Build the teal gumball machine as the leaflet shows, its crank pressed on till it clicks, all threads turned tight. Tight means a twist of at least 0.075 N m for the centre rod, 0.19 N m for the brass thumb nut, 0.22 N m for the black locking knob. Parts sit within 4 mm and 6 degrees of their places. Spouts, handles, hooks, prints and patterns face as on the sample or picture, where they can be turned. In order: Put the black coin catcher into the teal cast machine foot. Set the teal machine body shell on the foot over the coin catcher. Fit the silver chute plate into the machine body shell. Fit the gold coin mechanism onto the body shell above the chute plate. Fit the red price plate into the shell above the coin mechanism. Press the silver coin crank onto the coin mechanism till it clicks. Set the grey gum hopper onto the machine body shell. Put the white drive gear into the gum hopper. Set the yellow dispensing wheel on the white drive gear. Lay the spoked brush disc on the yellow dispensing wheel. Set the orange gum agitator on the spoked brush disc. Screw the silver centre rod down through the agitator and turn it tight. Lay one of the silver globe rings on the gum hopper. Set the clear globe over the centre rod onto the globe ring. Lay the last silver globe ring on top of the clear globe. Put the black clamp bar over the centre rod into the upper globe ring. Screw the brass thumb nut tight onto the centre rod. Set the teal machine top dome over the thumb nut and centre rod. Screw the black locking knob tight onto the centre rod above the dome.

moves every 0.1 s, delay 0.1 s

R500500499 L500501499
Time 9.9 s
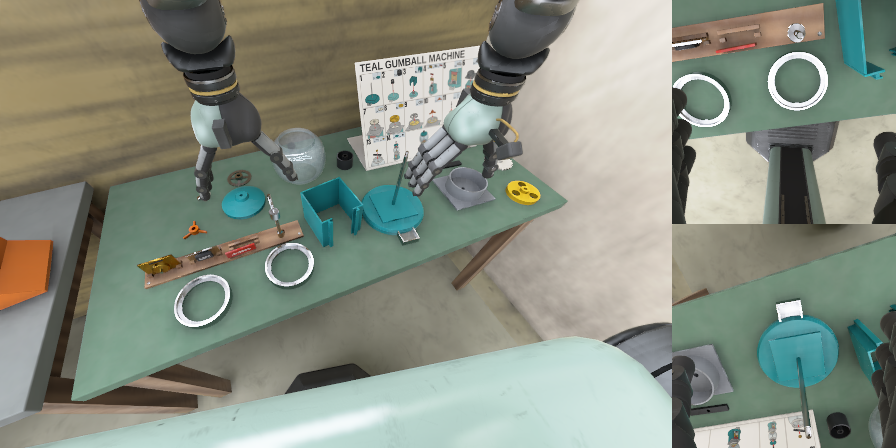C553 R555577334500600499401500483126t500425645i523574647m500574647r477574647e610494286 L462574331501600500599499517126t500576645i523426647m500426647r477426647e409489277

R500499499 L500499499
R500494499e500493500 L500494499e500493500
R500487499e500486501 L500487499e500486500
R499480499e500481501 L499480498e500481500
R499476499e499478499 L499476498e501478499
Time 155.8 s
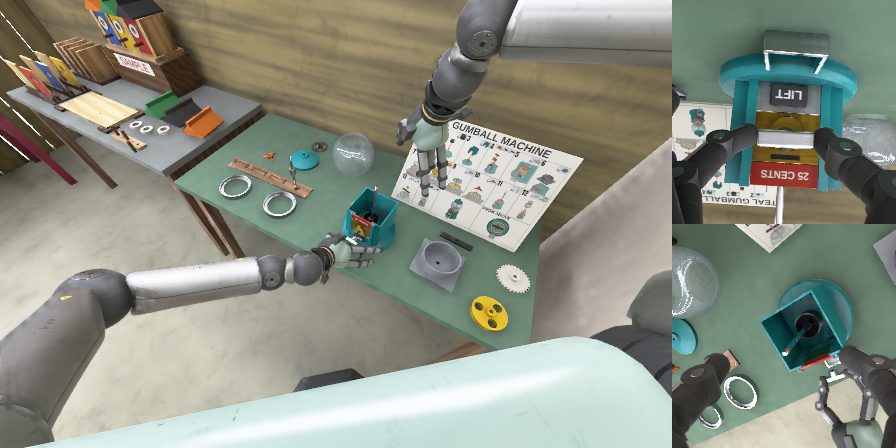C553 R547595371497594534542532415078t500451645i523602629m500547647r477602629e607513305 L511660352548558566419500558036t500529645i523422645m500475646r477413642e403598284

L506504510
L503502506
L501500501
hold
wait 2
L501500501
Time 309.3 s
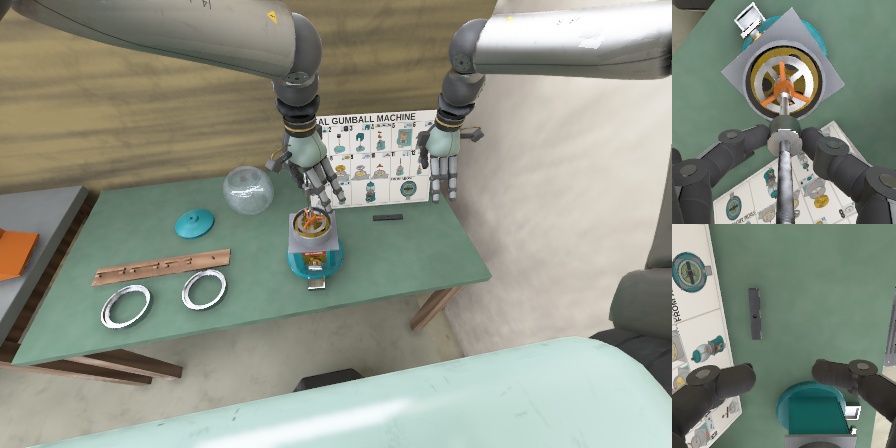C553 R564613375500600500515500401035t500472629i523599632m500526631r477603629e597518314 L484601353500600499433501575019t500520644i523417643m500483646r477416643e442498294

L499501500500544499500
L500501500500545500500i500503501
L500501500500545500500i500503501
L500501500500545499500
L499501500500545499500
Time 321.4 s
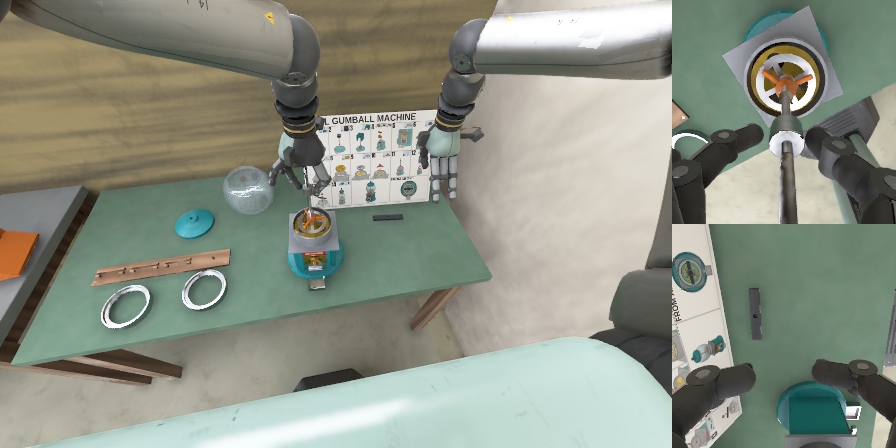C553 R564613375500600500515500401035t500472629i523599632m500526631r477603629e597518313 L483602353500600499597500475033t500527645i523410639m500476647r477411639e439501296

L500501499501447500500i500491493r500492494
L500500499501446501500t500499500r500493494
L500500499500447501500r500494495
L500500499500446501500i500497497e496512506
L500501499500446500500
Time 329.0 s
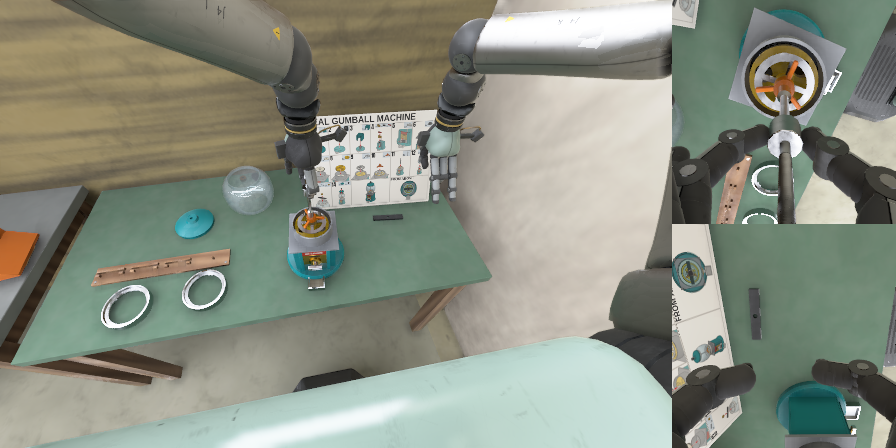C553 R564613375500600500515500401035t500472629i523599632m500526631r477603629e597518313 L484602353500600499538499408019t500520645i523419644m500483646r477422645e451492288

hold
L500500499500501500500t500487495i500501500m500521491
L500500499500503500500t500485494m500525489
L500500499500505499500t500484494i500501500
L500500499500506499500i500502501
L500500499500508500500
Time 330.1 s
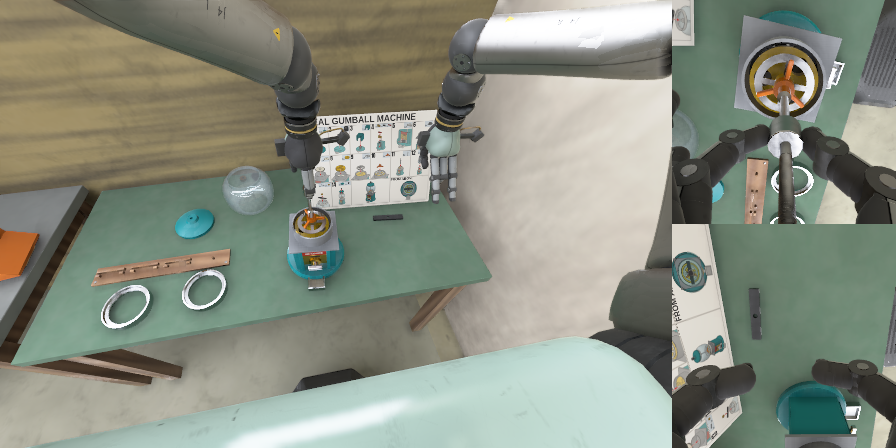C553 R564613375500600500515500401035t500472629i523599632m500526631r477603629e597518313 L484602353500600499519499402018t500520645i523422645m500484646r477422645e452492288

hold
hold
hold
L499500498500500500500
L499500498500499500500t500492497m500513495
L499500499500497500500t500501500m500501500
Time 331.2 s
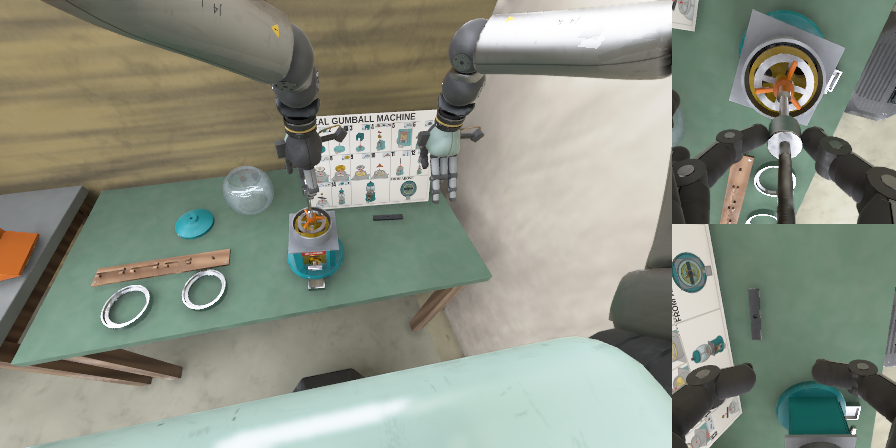C553 R564613375500600500515500401035t500472629i523599632m500526631r477603629e597518313 L484602353500600499545499411023t500522645i523422645m500481647r477422645e447494291

L500501499501461500500t500507500i500487493m500492499r500487493e482515512
L500501499500458501500t500506500i500486492m500493500r500484490
L499500499500457501500t500502500i500486492m500496500r500483489
L500500498501457500500i500487491r500487491
L500500498501456500500i500489492r500490493
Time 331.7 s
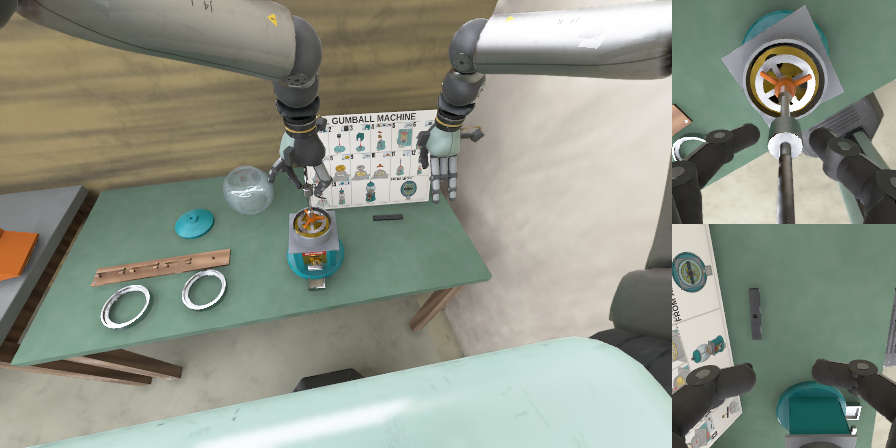C553 R564613375500600500515500401035t500472629i523599632m500526631r477603629e597518313 L484602353500600499594500467036t500528645i523407637m500475646r477406636e439501295

L500501499500466500500r500494495
L500501499500484500500i500496496
Li500497497
Li500496497r500497497
L499500499i500497498
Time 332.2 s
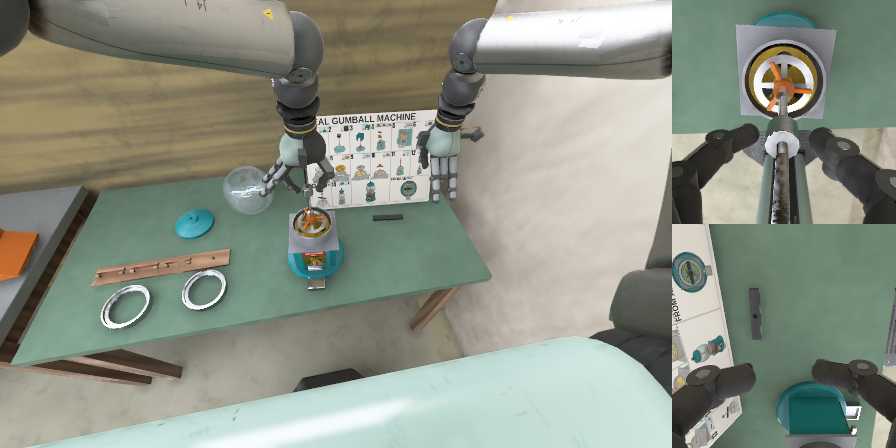C553 R564613375500600500515500401035t500472629i523599632m500526631r477603629e597518313 L484602353500600500600500506035t500527645i523401632m500475646r477401632e438503297

Lt500497500i500497497m500503500r500497497
Lt500496500m500505500r500497497
L500501499500501500500t500496500
Lt500496500m500505500
L499501498500501500500t500496500m500505500
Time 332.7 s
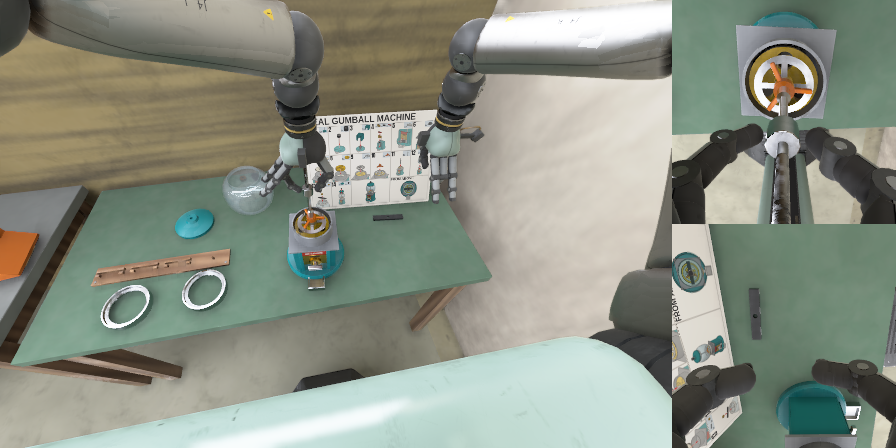C553 R564613375500600500515500401035t500472629i523599632m500526631r477603629e597518313 L484602354500600500600500505027t500524645i523400632m500479646r477401632e438503297

L499500498500501500500t500496500m500505500
L499500499500502500500t500496500m500499500
L500500499500502500500t500496500
L500500499500503500500t500495499i500498498m500510497r500497498
L499501499500504500500t500489496i500501500m500520493r500501500
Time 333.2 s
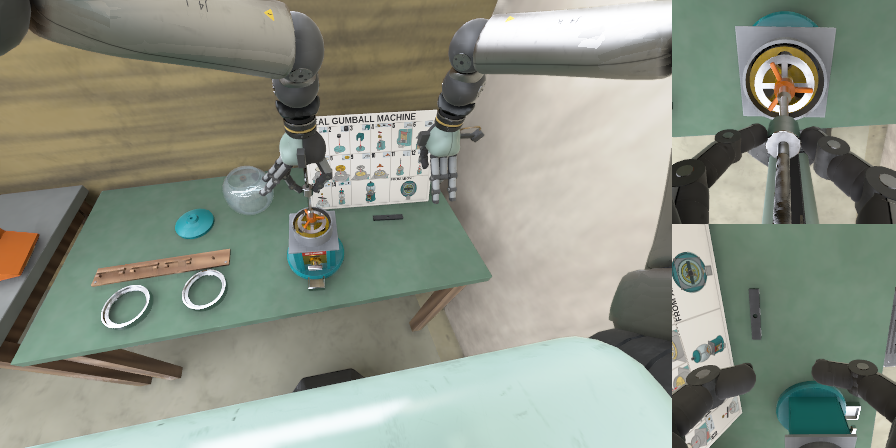C553 R564613375500600500515500401035t500472629i523599632m500526631r477603629e597518313 L484602353500600499600500502023t500520645i523401632m500479647r477401632e439503297

L499501499500504500500t500485493i500504503m500528488r500504503
L500500499500503500500t500484493i500505504m500525489r500506505
Lt500484493i500504503m500525489r500506505
Li500503502r500507505
Lr500506504
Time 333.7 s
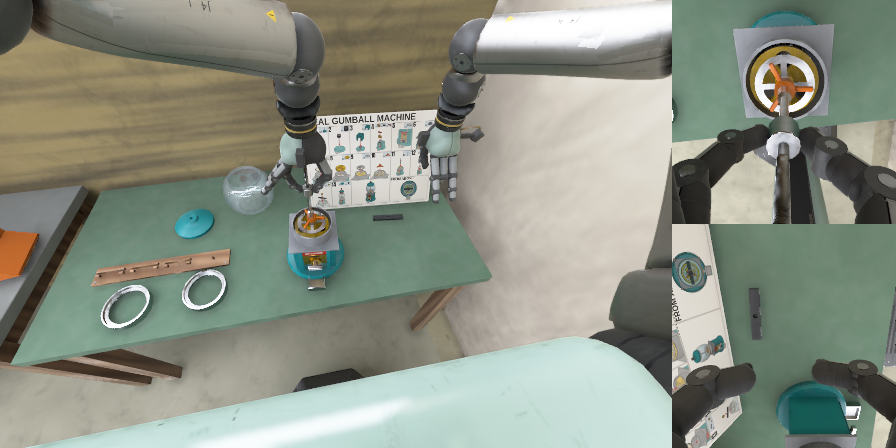C553 R564613375500600500515500401035t500472629i523599632m500526631r477603629e597518313 L484602353500600499600500497018t500519644i523409639m500483646r477406636e439502297

Li500501501r500505504
Lr500506504
hold
Lr500502501
hold
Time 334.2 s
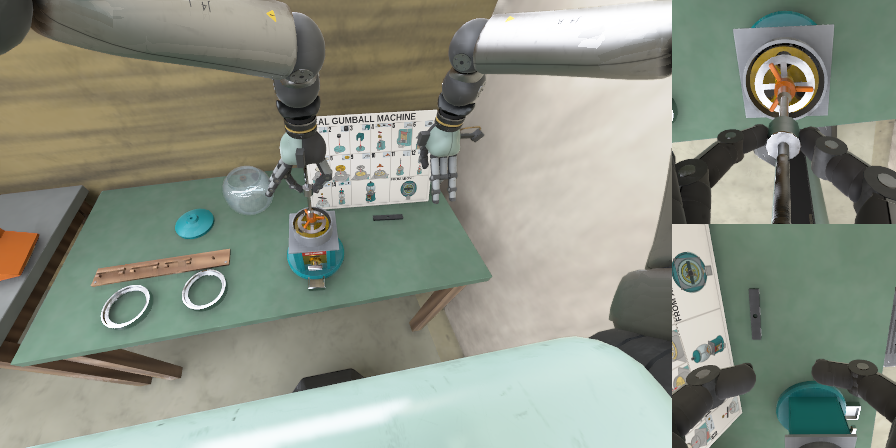C553 R564613375500600500515500401035t500472629i523599632m500526631r477603629e597518313 L484602353499600499600500497018t500519644i523411640m500483646r477415642e439502297

hold
L500499498500507500500r500502501
L500499498500514499500
L500500499500517499500
L500500498500517500500
L500500497500516500500m500525489r500502501
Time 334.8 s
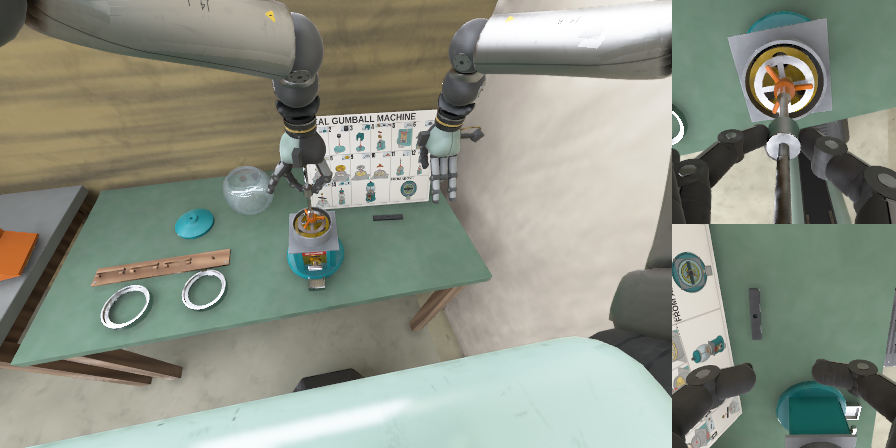C553 R564613375500600500515500401035t500472629i523599632m500526631r477603629e597518313 L484602354500600499597500477018t500519644i523411640m500483646r477416643e440501296

L500500498500499500500
L499500498
hold
hold
hold
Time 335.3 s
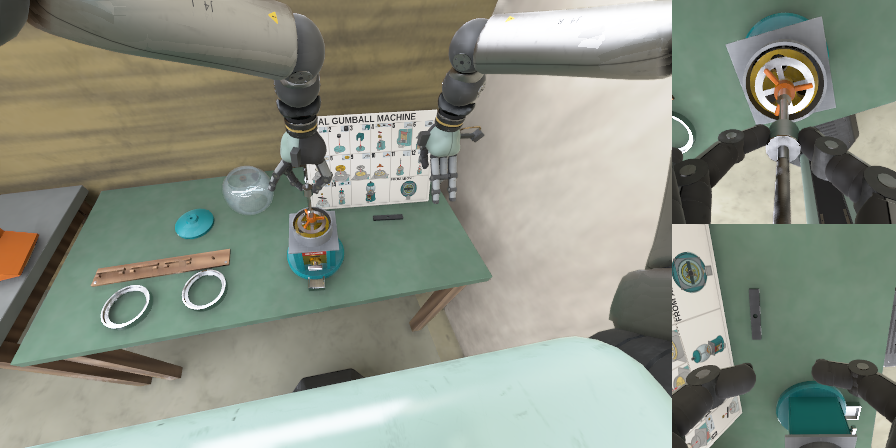C553 R564613375500600500515500401035t500472629i523599632m500526631r477603629e597518313 L484602354499600500597500475018t500518644i523411640m500483646r477418643e440501296

L499500497500502500500
L499500497500503500500t500478490m500534482r500501500
L499500497500504500500t500476489m500536480
L499500497500506500500t500476488m500536479r500502501
L499500497500508500500r500503501
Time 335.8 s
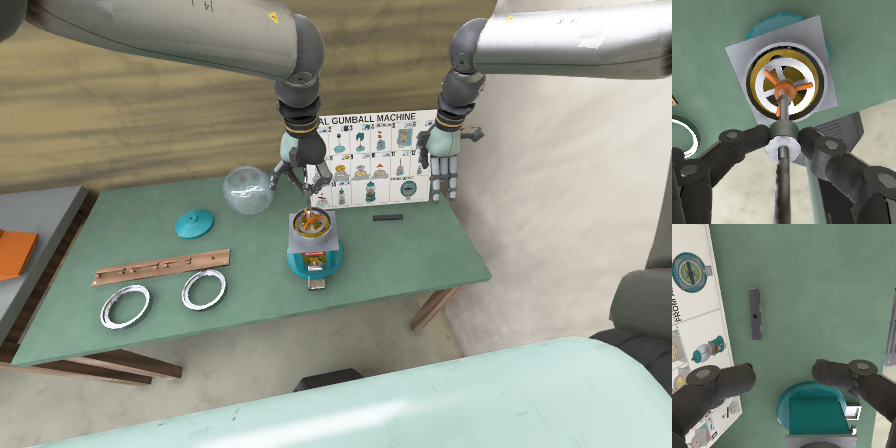C553 R564613375500600500515500401035t500472629i523599632m500526631r477603629e597518313 L484602354499600500595501469017t500518644i523411640m500484646r477419644e441501295

L499500497499508499500
L499500498500499500500
hold
L499500498
hold
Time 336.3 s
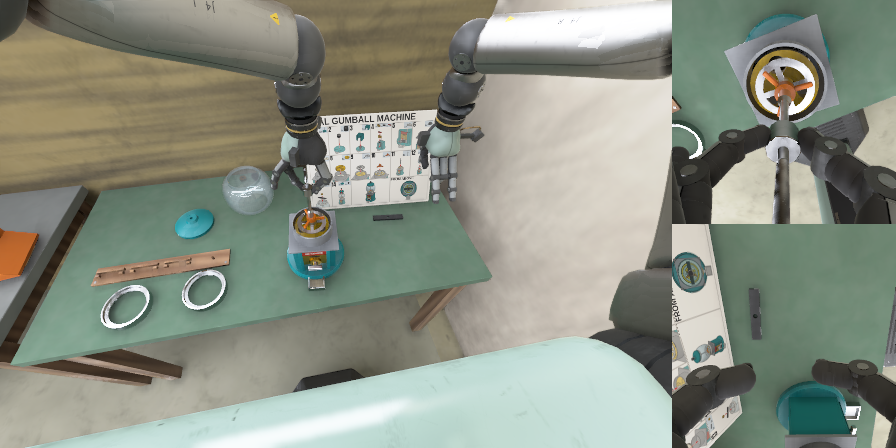C553 R564613375500600500515500401035t500472629i523599632m500526631r477603629e597518313 L484602354499600500594501467018t500518644i523411640m500483646r477423645e441501295

hold
Lt500481491m500530485r500501500
Lt500492498m500512496r500501500
Lt500501500m500500501r500499500
Lm500499500r500499500
hold
Lt500500499m500500499
Lt500502499m500498499
Lt500507500i500496497m500493500r500493497
Lt500512500i500493495m500489500r500486492
Lt500510501i500493495m500492501r500486492
Lt500505501i500492494r500487491
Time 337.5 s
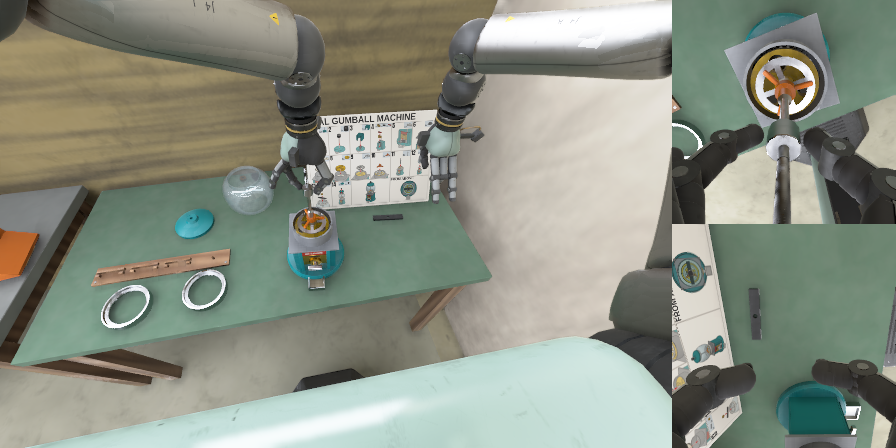C553 R564613375500600500515500401035t500472629i523599632m500526631r477603629e597518313 L484602354499600500594501466036t500527644i523407637m500474646r477413641e441500295

Lm500499500r500488491
Li500495496r500491493
L500498499i500496496r500494495
L500494499i500496497r500497497
L499489499i500497497
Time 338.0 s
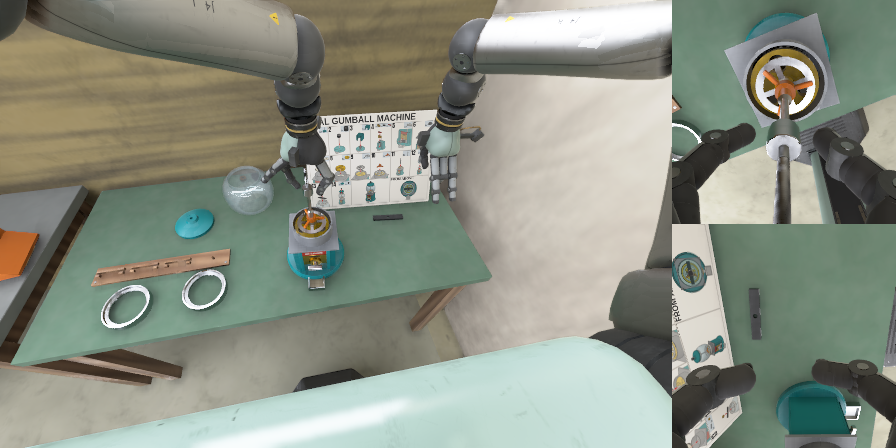C553 R564613375500600500515500401035t500472629i523599632m500526631r477603629e597518313 L484601354499600500594501466041t500530645i523400632m500472647r477399630e441500295

L499484498
L500476498
L500467499
L499464499
L499466499
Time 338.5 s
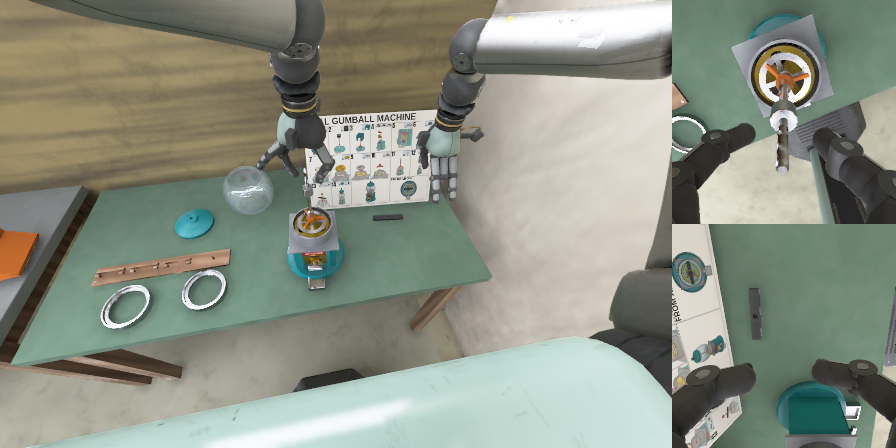C553 R564613375500600500515500401035t500472629i523599632m500526631r477603629e597518313 L484588354499600500594501466041t500530645i523397629m500472647r477398629e442493290

L499473499
L499481499
L500491498
L500497499
hold
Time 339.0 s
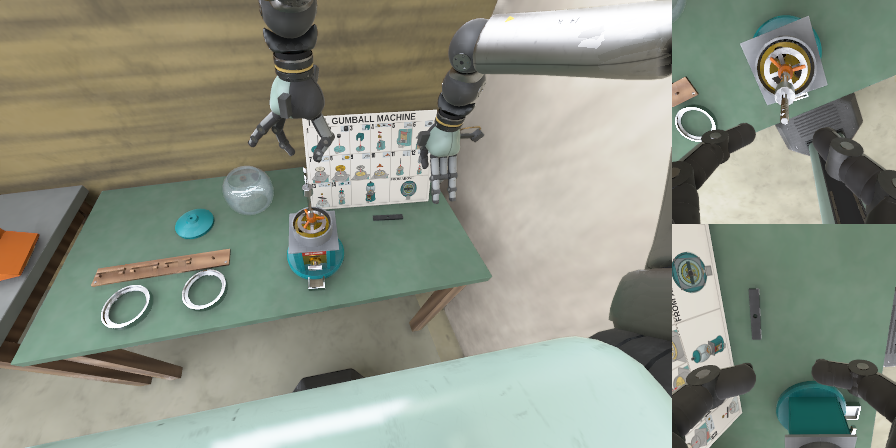C553 R564613375500600500515500401035t500472629i523599632m500526631r477603629e597518313 L484577354499600500594501466041t500530645i523397629m500472647r477398629e444489287

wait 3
L499501498
hold
hold
L498501498500496500500t500501500m500499500
L497501498500492500500t500505500m500495500
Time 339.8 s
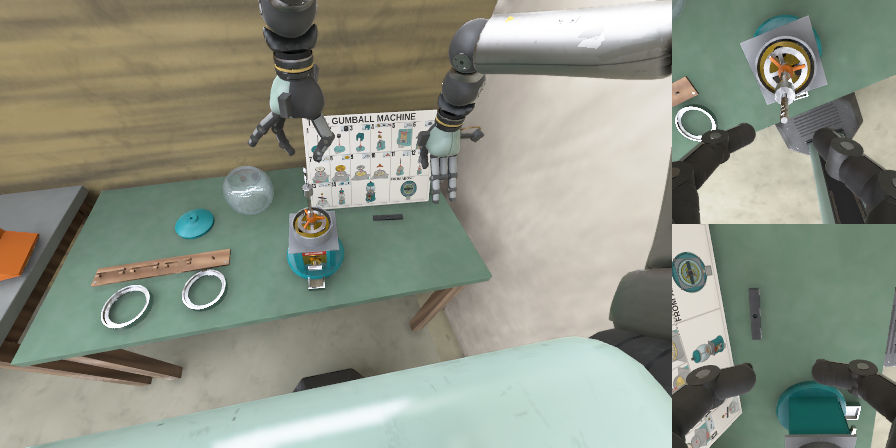C553 R564613375500600500515500401035t500472629i523599632m500526631r477603629e597518313 L484577354499600500595501468041t500530645i523397629m500472647r477398629e444489287

L496501498500489499500t500508500m500492500
L494500498499485499500t500511500m500489500
L493500497499483500500t500512500m500488500
L494500497499482500500t500513500m500488500
L494501497499481499500t500513500m500488500
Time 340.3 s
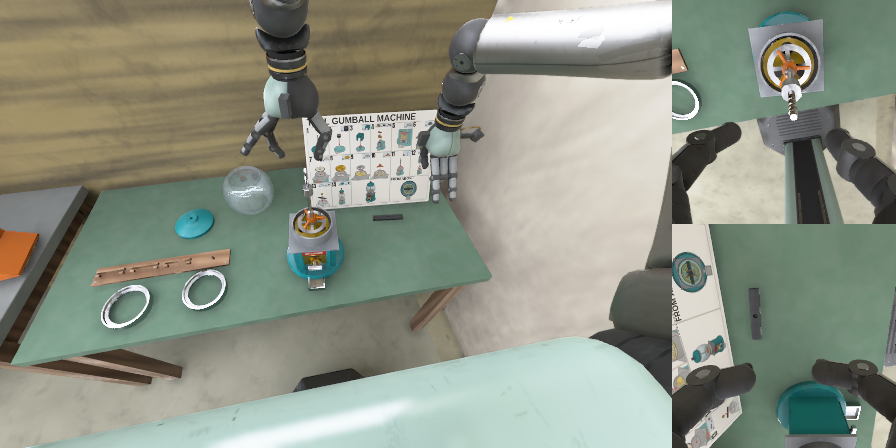C553 R564613375500600500515500401035t500472629i523599632m500526631r477603629e597518313 L481577353500600498600500496067t500543645i523397629m500458647r477398629e440491288

L493501498499481499500t500513500m500488500
L493500497499482500500t500513500m500488500
L494500497499482500500t500513500m500488500
L494501497499482499500t500513500m500488500
L494501497499482499500t500512500m500488500
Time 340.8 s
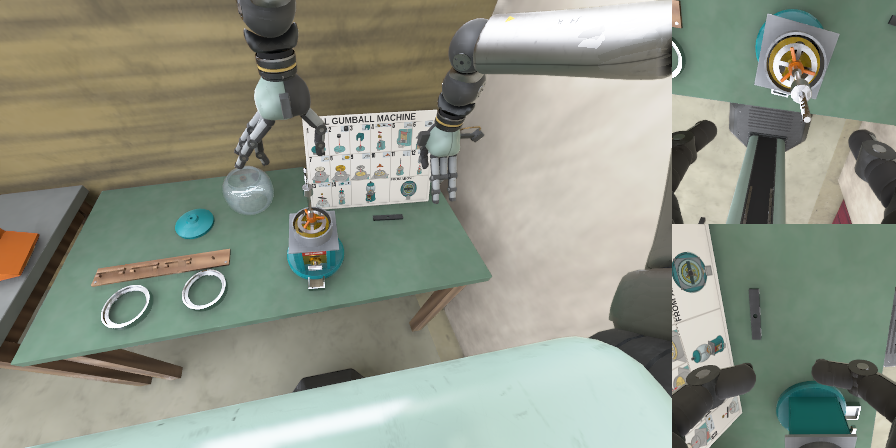C553 R564613375500600500515500401035t500472629i523599632m500526631r477603629e597518313 L478577352503600497595499532103t500561646i523397629m500440647r477398629e435493290

L493500497499481500500t500514499m500488499
L494500497499482500500t500510500m500490499
L494501497499482499500t500506500
L493501497499481499500t500504500
L493500497500481499500
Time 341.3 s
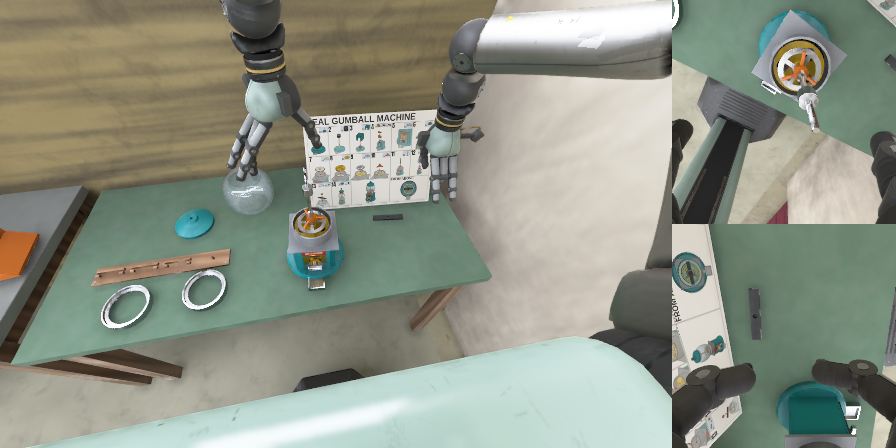C553 R564613375500600500515500401035t500472629i523599632m500526631r477603629e597518313 L475577351505600496577499564126t500574645i523397629m500426646r477398629e429495291

L493500497500482499500
L494500497499482499500e492499498
L494501497499482499500e494497496
L494501497499482500500
L494500497500481499500
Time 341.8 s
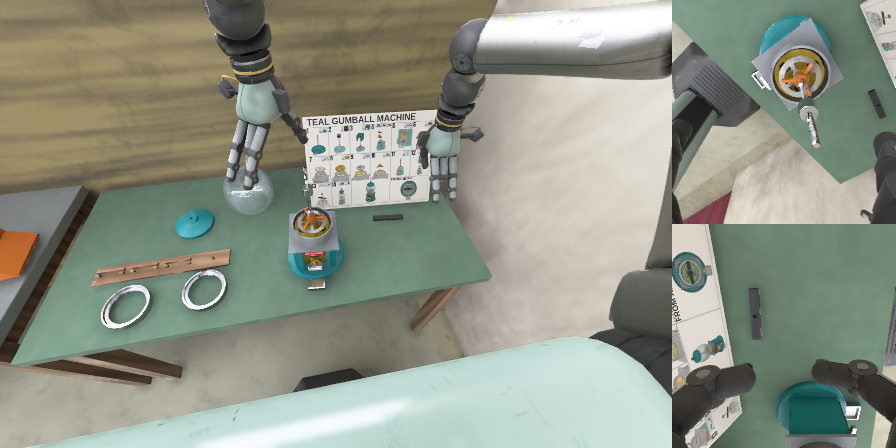C553 R564613375500600500515500401035t500472629i523599632m500526631r477603629e597518313 L471577351508600497550499587126t500576645i523397629m500426646r477398629e423495290

L493500497500481499500
L493501496500482499500e489501498
L494501497500482499500e491497495
L494500497500481499500
L493500497500481499500
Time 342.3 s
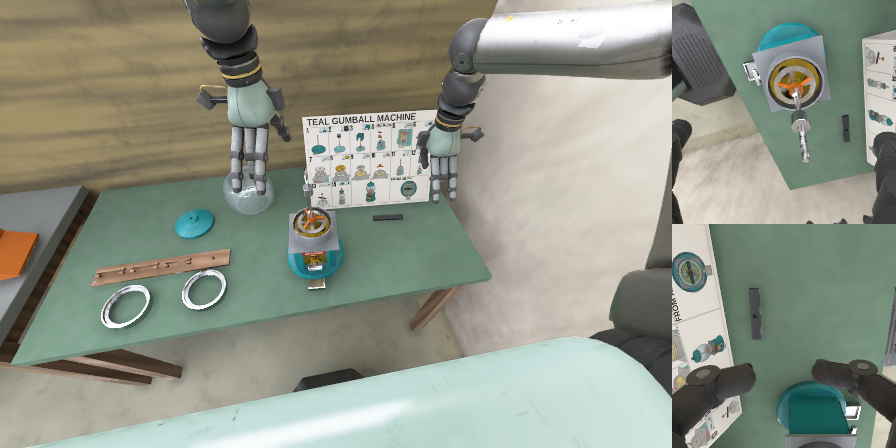C553 R564613375500600500515500401035t500472629i523599632m500526631r477603629e597518313 L468577350511599500516498599126t500576645i523397629m500426646r477398629e416496288

L493501497500482499500
L494501497500482499500
L494500497500482499500
L494500496500482499500e490501496
L493501496500481499500e491497493
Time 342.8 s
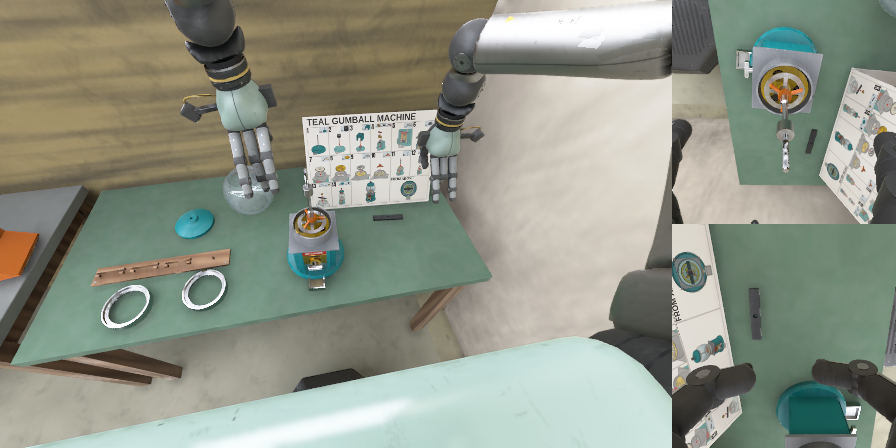C553 R564613375500600500515500401035t500472629i523599632m500526631r477603629e597518313 L465577349512599504480498598126t500576645i523397629m500426646r477398629e410498286

L494501497501481499500e492497493
L494500497501481499500
L494500497500482499500
L494501497500482499500
L494501497501481499500
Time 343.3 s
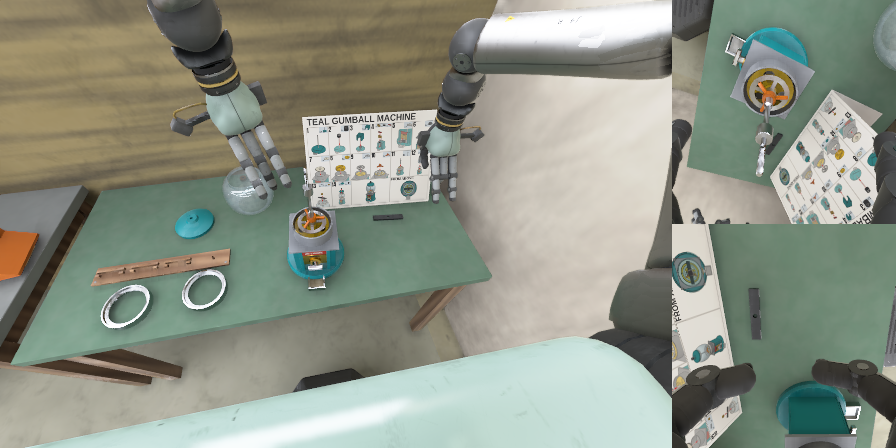C553 R564613375500600500515500401035t500472629i523599632m500526631r477603629e597518313 L461577348512599509447499585126t500576645i523397629m500426646r477398629e405498284

L494500496501481499500
L494500496501481499500
L494501497501482499500e496496494
L494501497501482499500e499491492
L494500497501481499500e498495494
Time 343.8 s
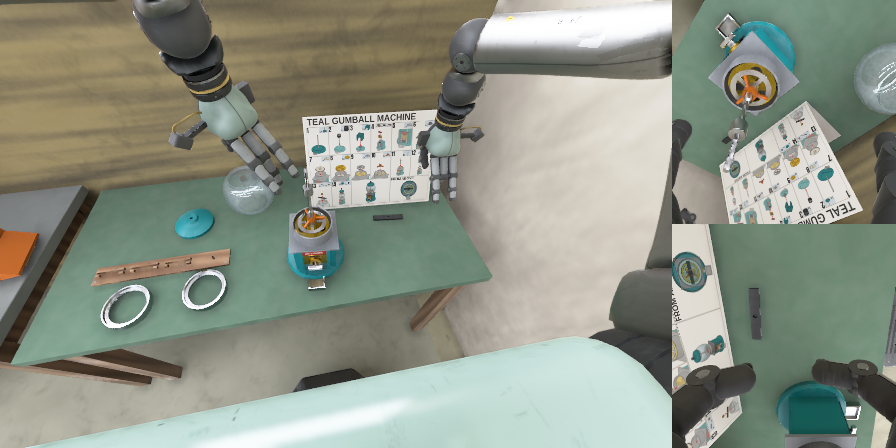C553 R564613375500600500515500401035t500472629i523599632m500526631r477603629e597518313 L458577347509599514420499560126t500576645i523397629m500426646r477398629e401498281

L494500497501482499500
L494500497501482500500
L495501497501482500500e500498499
L495501497501481500500e503492495
L494500497501482500500e503492495
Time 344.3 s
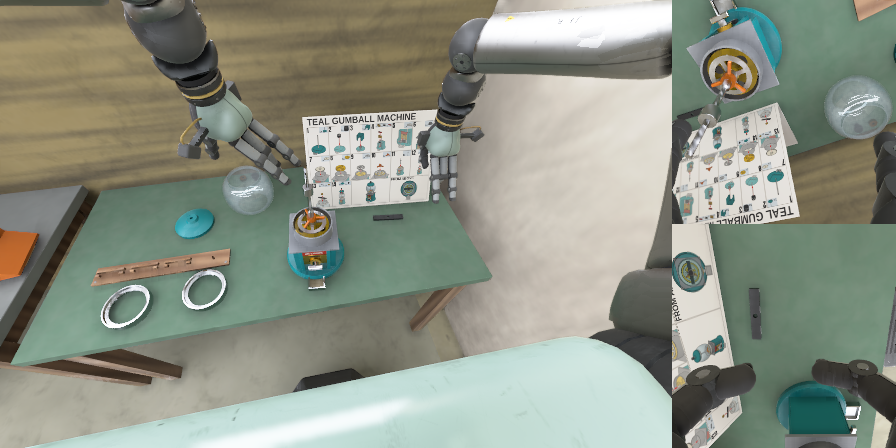C553 R564613375500600500515500401035t500472629i523599632m500526631r477603629e597518313 L455577346504598519404499528126t500576645i523397629m500426646r477398629e401496279

L494500497501482500500
L494500497502481500500
L494501497502481500500e504495498
L495501497501482500500e508490496
L495500497501482500500e507493498
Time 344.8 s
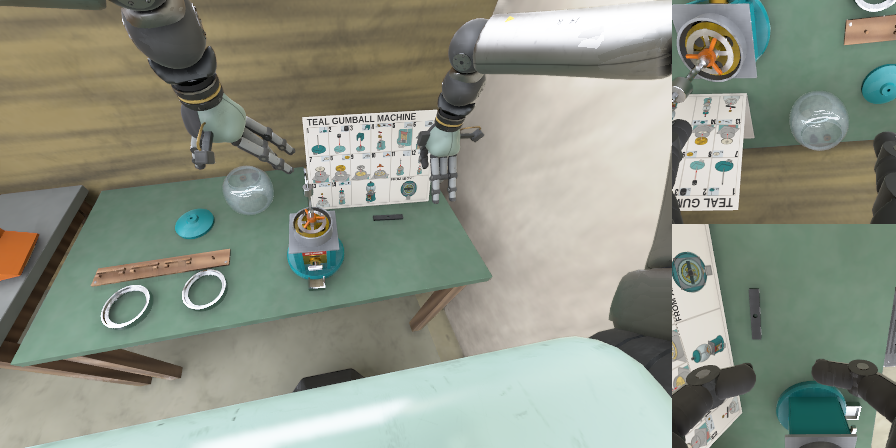C553 R564613375500600500515500401035t500472629i523599632m500526631r477603629e597518313 L452577345497598521400499493126t500576645i523397629m500426646r477398629e402493278

L494500497501481500500
L494501497501481500500
L494501497501482501500e510493499
L495501497501482501500e512489497
L495500497501481501500e509494500
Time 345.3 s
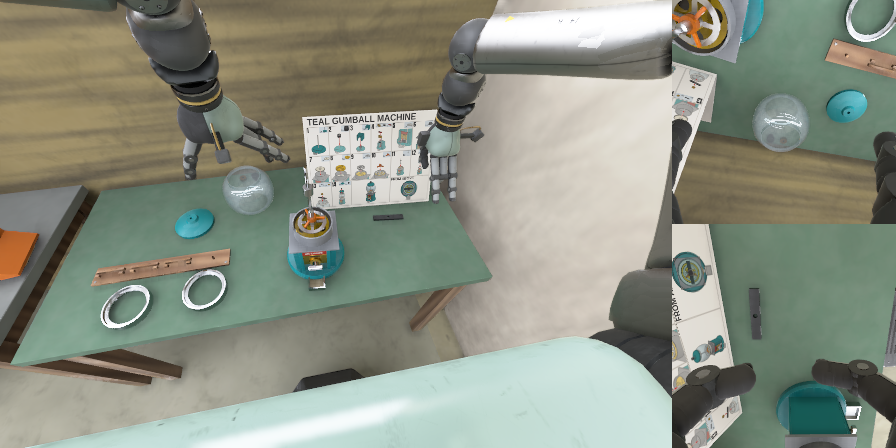C553 R564613375500600500515500401035t500472629i523599632m500526631r477603629e597518313 L449577344489597521409498458126t500576645i523397629m500426646r477398629e406490277

L494500497501481500500e507498503
L494501498501481500500e511494500
L494501498501482501500e513493499
L495500497502482501500e510497502
L495500497502481501500e508499503
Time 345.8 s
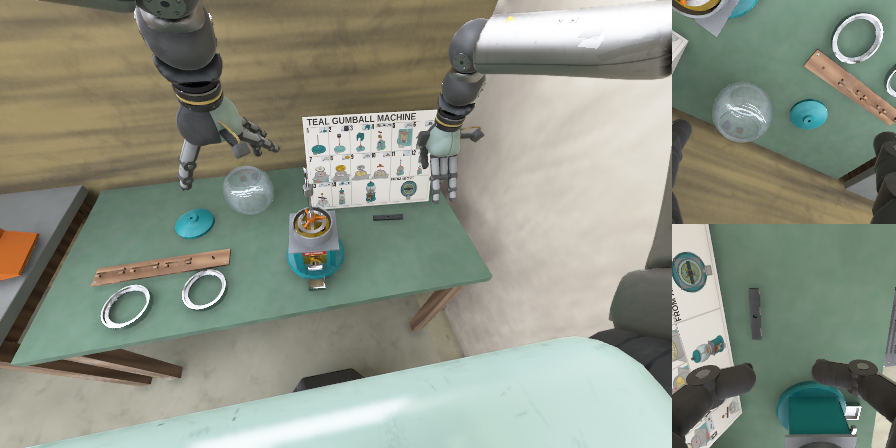C553 R564613375500600500515500401035t500472629i523599632m500526631r477603629e597518313 L445577343481597517430499429126t500576645i523397629m500426646r477398629e411488277

L494501498501481501500e512495501
L493501498501482501500e513494500
L494500497501482501500e509498502
L495500497501482500500e506501504
L495501498501482500500e509498503
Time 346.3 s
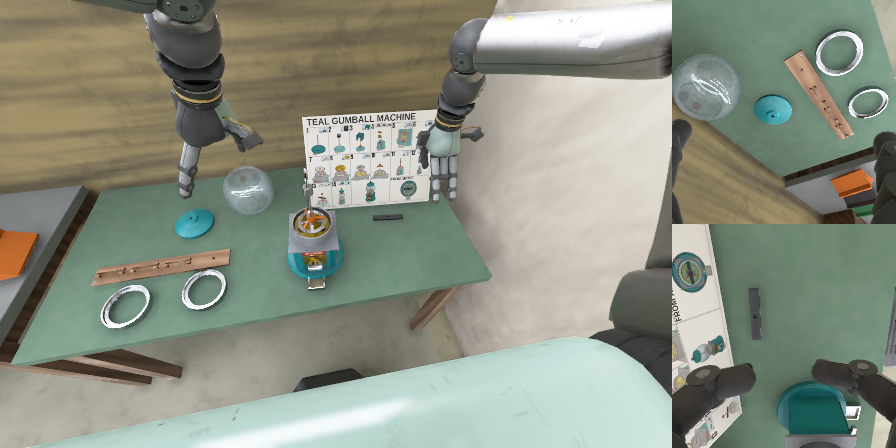C553 R564613375500600500515500401035t500472629i523599632m500526631r477603629e597518313 L442577342475596511459500409126t500576645i523397629m500426646r477398629e416486278

L494501498501484501500e512496501
L496500498501488501500e509497500
L498500498501492500500
hold
L499501499500499500500
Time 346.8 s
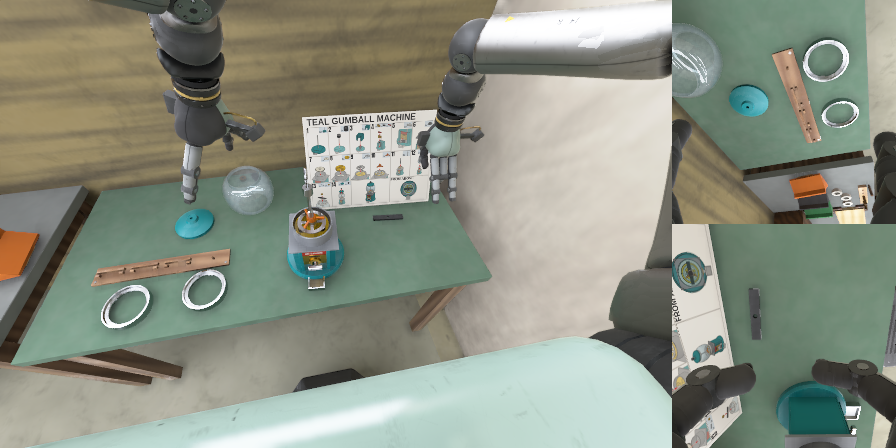C553 R564613375500600500515500401035t500472629i523599632m500526631r477603629e597518313 L440577342473596507479501402126t500576645i523397629m500426646r477398629e419485278

hold
hold
B499500500
B490500500
B475499500
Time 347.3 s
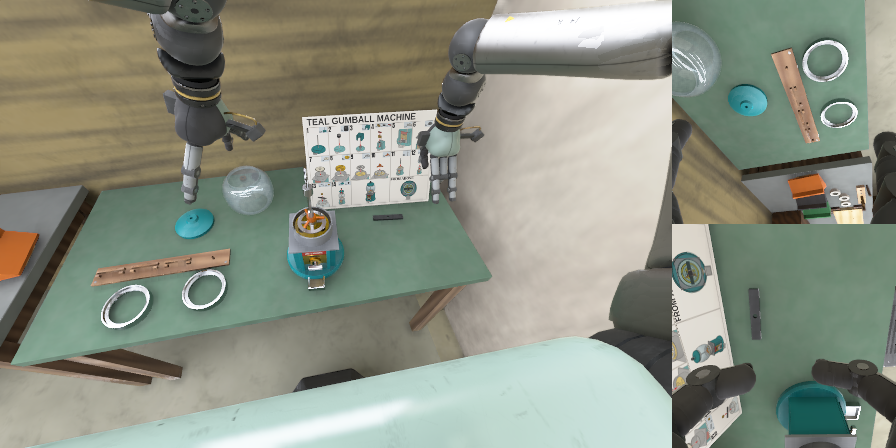C553 R564613375500600499515499401035t500472629i523599632m500526631r477603629e598518312 L440578342472596506479500402126t500576645i523397629m500426646r477398629e419485277

B461499501
L501497493 B453499501
B454499500
B463498500
B479499500
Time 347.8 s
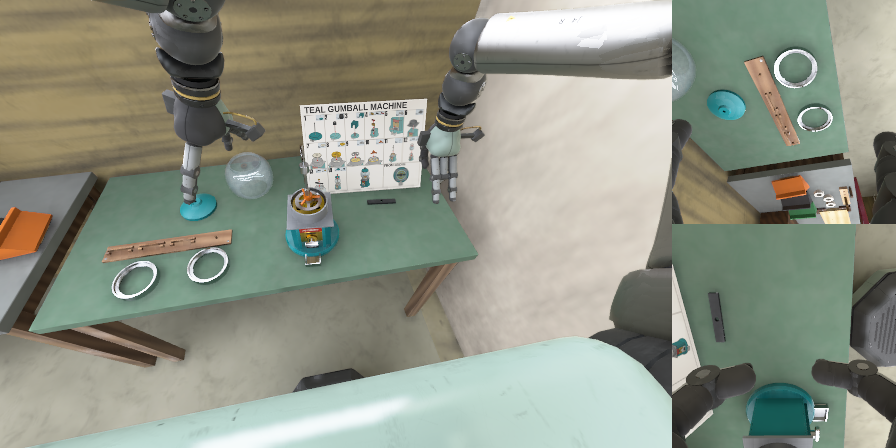C552 R564612376500600500515500401035t500472629i523599632m500526631r477603629e597518315 L440577342472596507479501402126t500576645i523397629m500426646r477398629e419485280

hold
hold
hold
hold
hold
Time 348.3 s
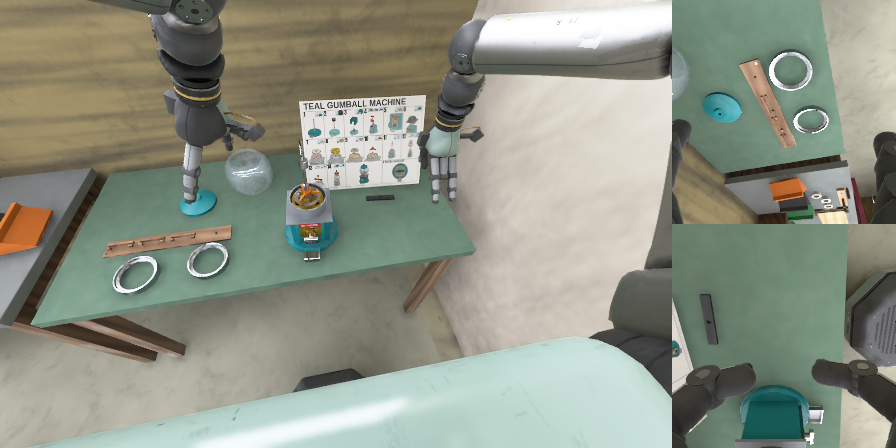C553 R564613375500600500515500401035t500472629i523599632m500526631r477603629e597518313 L440578342472596506479500402126t500576645i523397629m500426646r477398629e419485278

hold
hold
hold
hold
hold
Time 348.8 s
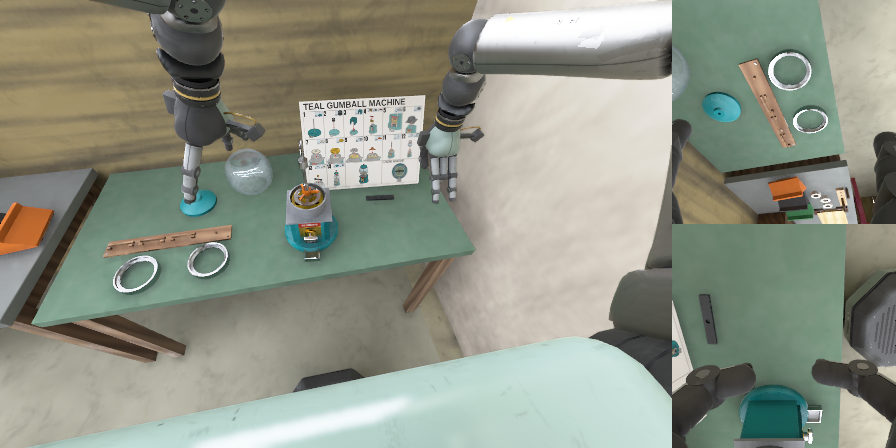C553 R564613375500600500515500401035t500472629i523599632m500526631r477603629e597518313 L440577342472596507479501402126t500576645i523397629m500426646r477398629e419485278

L497507497501503500500
L492515497501507501500
L487524496502511502500
L484531494503514502500
L482536493503516502500
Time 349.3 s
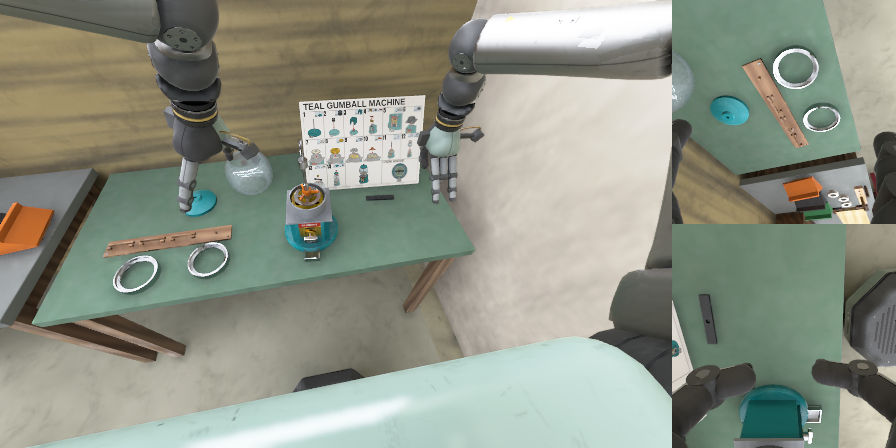C553 R564613375500600500515500401035t500472629i523599632m500526631r477603629e597518313 L435587341472595514464503407126t500576645i523397629m500426646r477398629e412488278

L481538493503518502500e470520503
L481538493503518502500e467524503
L480539493503518502500e464530502
L481539493503518502500e462535501
L482539493503518502500e459543499
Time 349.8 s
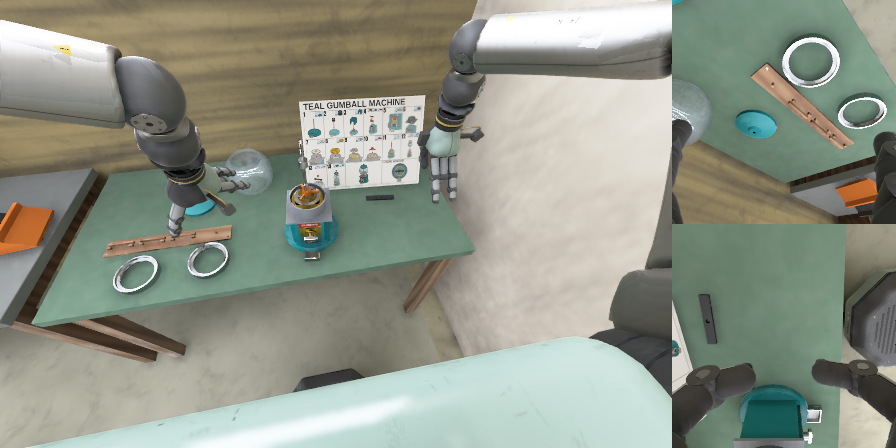C553 R564613375500600500515500401035t500472629i523599632m500526631r477603629e597518313 L425608338475593528434505425126t500576645i523397629m500426646r477398629e394502280

L481538493504518502500e459545494
L481538493504517502500e459548488
L482538494504517502500e459554482
L481538494504518502500e462554475
L480539494503518502500e467547470
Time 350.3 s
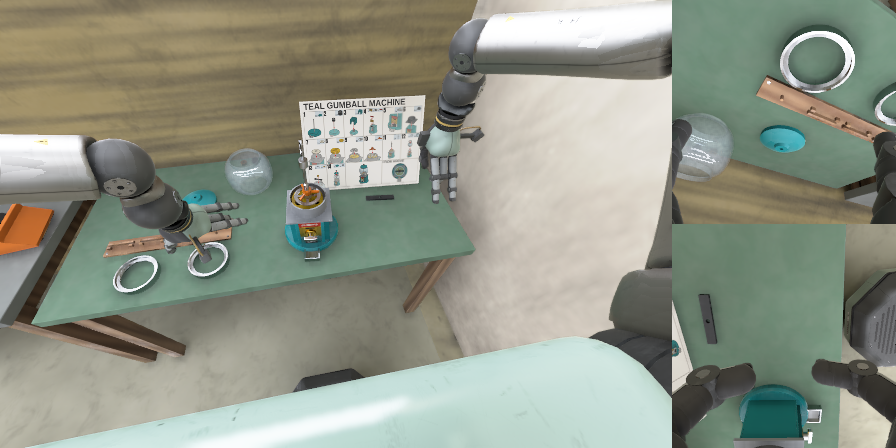C553 R564613375500600500515500401035t500472629i523599632m500526631r477603629e597518313 L414630335483590541413506451126t500576645i523397629m500426646r477398629e371530271

L482537494504518502500e472541466
L482539494504519502500e475536460
L481538494504518502500e479534459
L481538494504518502500e484530461
L481538495504518502500e489526466
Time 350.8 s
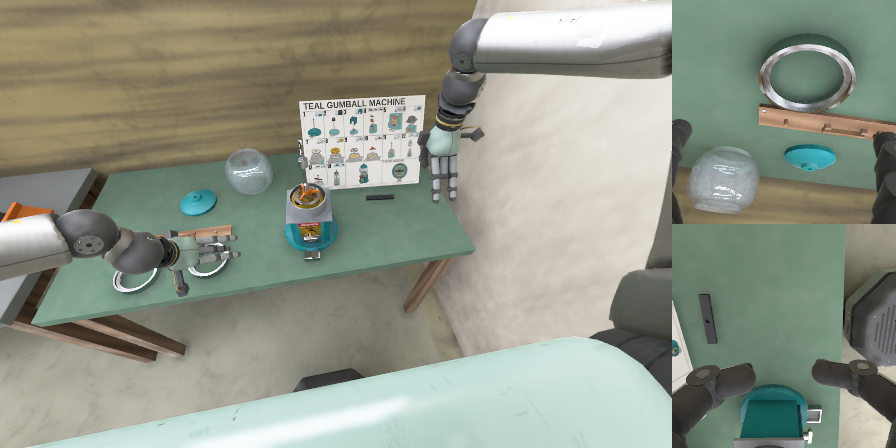C553 R564613375500600500515500401035t500472629i523599632m500526631r477603629e598518314 L404650332494586550402503483126t500576645i523397629m500426646r477398629e359550252

L483536495504518502500e492521472
L485532496504516501500e496516481
L488524497503512501500
L493516498502508501500
L497508499
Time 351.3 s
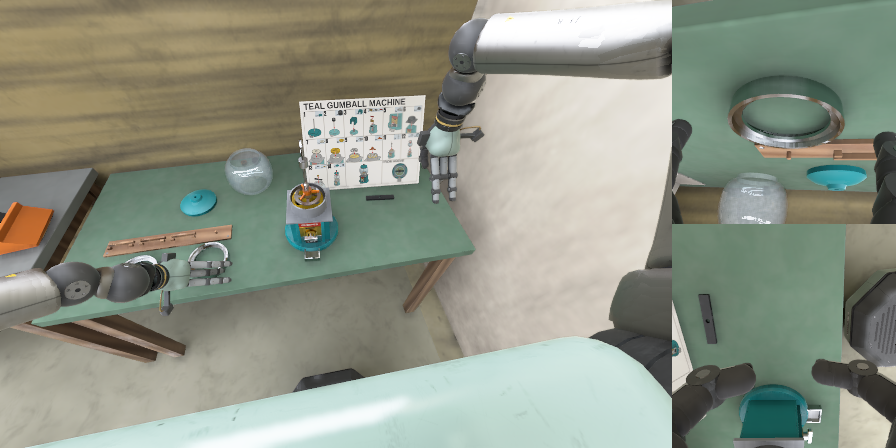C553 R564613375500600500515500401035t500472629i523599632m500526631r477603629e598518314 L396665330504584554400500508126t500576645i523397629m500426646r477398629e357557243

L500503499500502500500
hold
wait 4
L501500500
hold
hold
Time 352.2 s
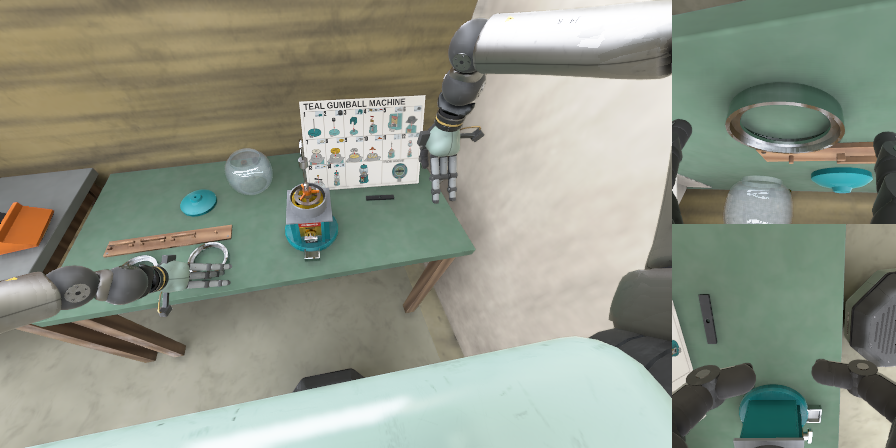C553 R564613375500600500515500401035t500472629i523599632m500526631r477603629e597518314 L396666330505584554400500509126t500576645i523397629m500426646r477398629e357557243

L501501499
hold
Lt500506497i500499499m500494498r500499499
hold
Lm500494498
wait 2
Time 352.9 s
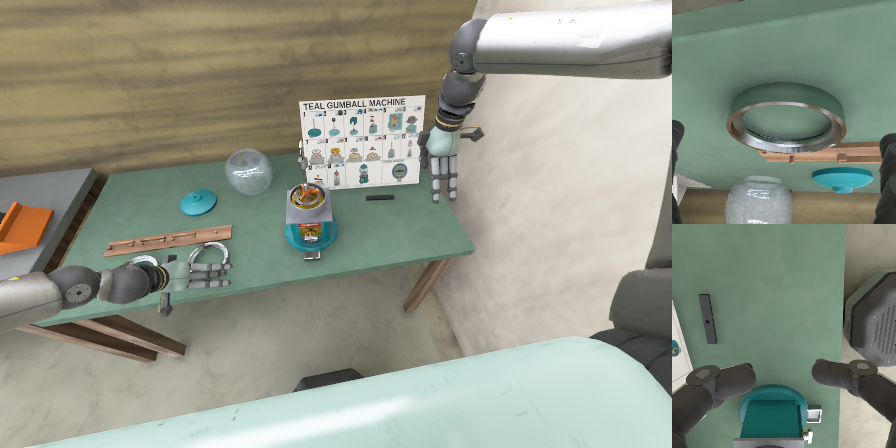C553 R564613375500600500515500401035t500472629i523599632m500526631r477603629e597518314 L396666330505584554400500509126t500581642i523396628m500420644r477397628e357557243

hold
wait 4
L500501507
L500502515
L501503525
L502505530
